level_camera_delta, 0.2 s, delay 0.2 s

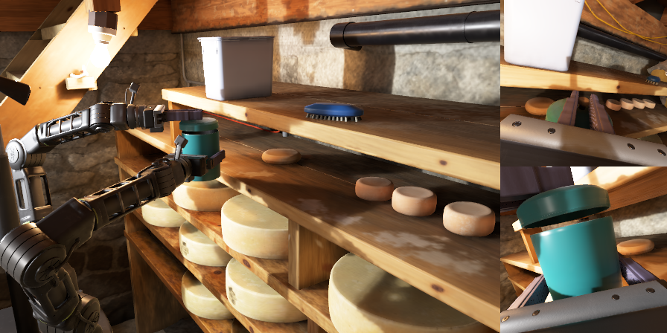R -144 317 1265, 31 0 95, 95 0 -31, 103. L -151 198 1250, 100 0 9, 9 0 -100, 20. Camera 1751, -1 27 96, 100 3 0

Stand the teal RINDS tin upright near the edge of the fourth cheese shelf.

R500499500500500500490 L501501500500500500497
